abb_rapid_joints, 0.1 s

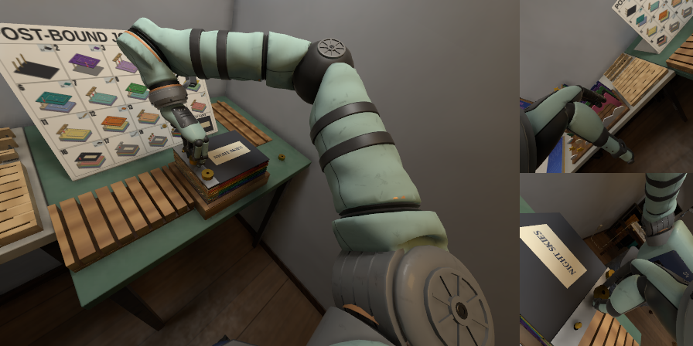R joints 126 60 -104 83 -96 139 -15, 508 -215 118, 0 0 -100, -99 -10 0, 10, tips 13 24 104, 12 56 105, 5 38 53. L joints 90 105 -30 134 132 -105 93, 431 271 233, 0 0 -100, -100 0 0, 81, tips 13 10 103, 18 -89 104, 3 -90 105. Torso joints 111. Base. Head -44 32. Camera 224 -62 411, 41 -60 -69, -66 -72 22
T_ROB_R: MoveAbsJ [125.5,59.9,-103.6,83.1,-96.1,139.4,-14.8], vmax, fine, tool0;
T_ROB_R: g_MoveTo 10.1;
T_ROB_R: Set_thumb [12.7,24.1,103.9];
T_ROB_R: Set_index [12.4,55.8,105.1];
T_ROB_R: Set_middle [5.5,37.7,53.1];
T_ROB_L: MoveAbsJ [90.4,105.2,-29.8,133.7,131.7,-105.3,92.5], vmax, fine, tool0;
T_ROB_L: g_MoveTo 80.6;
T_ROB_L: Set_thumb [12.7,10.3,103.3];
T_ROB_L: Set_index [17.8,-89.0,104.3];
T_ROB_L: Set_middle [3.4,-89.5,105.2];
Set_torso [110.8];
Set_base [0.0,0.0,0.0];
Set_head [-44.2,31.5];

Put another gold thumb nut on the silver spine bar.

T_ROB_R: MoveAbsJ [116.7,66.5,-91.8,83.7,-85.2,128.4,18.3], vmax, fine, tool0;
T_ROB_R: g_MoveTo 0.0;
T_ROB_R: Set_thumb [13.6,36.3,100.7];
T_ROB_R: Set_index [14.4,42.5,101.3];
